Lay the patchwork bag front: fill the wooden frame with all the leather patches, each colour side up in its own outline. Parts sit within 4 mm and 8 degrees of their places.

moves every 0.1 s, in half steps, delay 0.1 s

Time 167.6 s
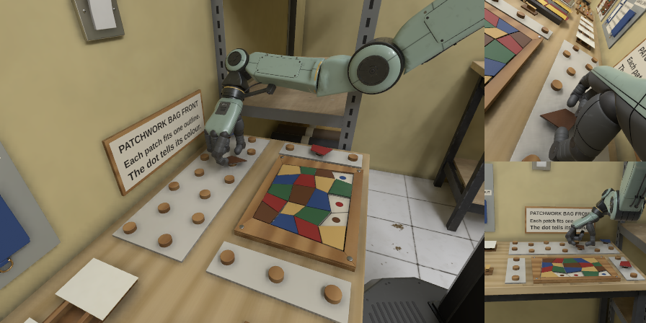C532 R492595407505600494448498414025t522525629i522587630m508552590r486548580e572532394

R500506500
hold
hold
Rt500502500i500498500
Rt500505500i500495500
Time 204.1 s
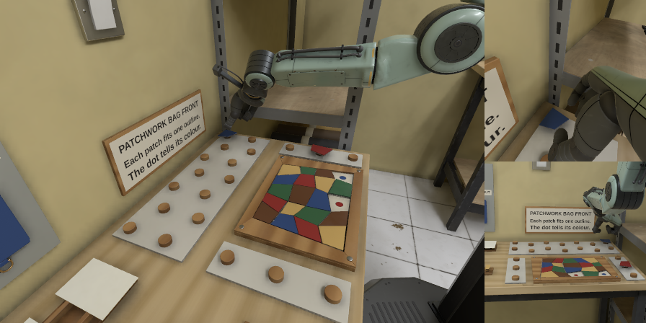C532 R490582446456588518535499594029t522523629i522590630m508552589r487548580e584513374

R484494521500526500500
R491498511501514498500
hold
hold
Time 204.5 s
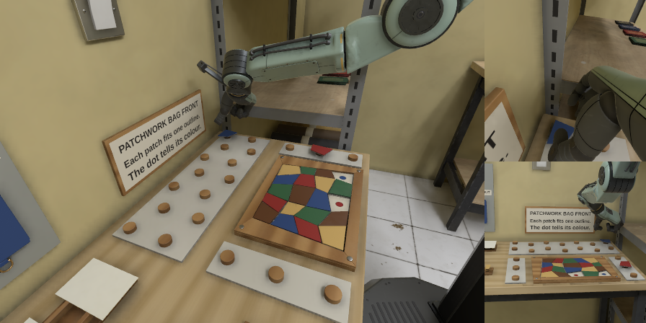C532 R487582450459588526550498586029t522523629i522590630m508552589r487548580e575507377

hold
hold
R500506500e500506500
R500522500e500520500
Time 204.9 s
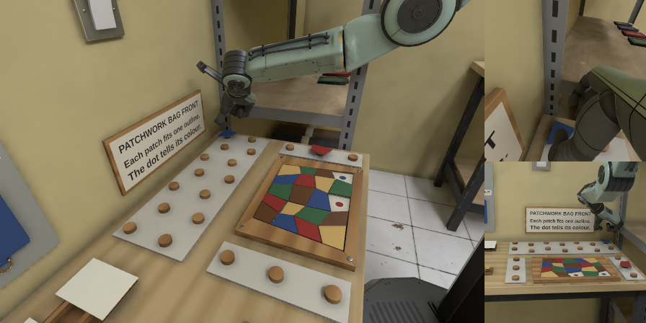C532 R488582450459588526550498587029t522523629i522590630m508552589r487548580e575507377

R500536500e499534502
R500544500e499540502
R500542500e499540502
R500530500e503540500
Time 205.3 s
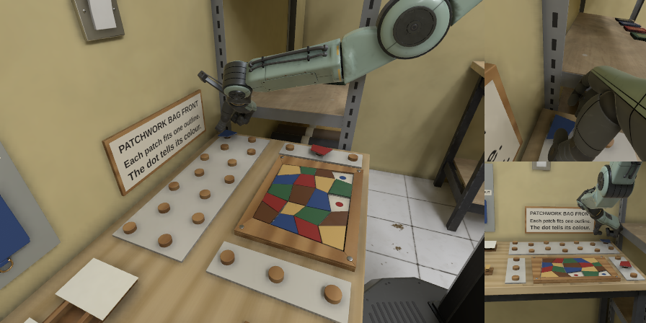C532 R488590450460588526550498587029t522523629i522590630m508552589r487548580e574515377

R500514500e503524500
Re500506500
hold
R500500500
